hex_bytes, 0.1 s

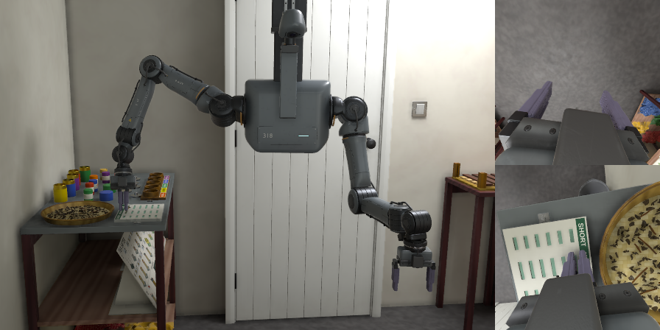R -480 553 1957, 5 94 -34, -99 0 -14, 9. L 515 677 1516, 0 100 0, -100 0 4, 94. Base. Camera 1439, 0 19 98, 100 -1 0

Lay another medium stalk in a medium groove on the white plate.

8048C87BB793802926E60800800800800800800000800800800
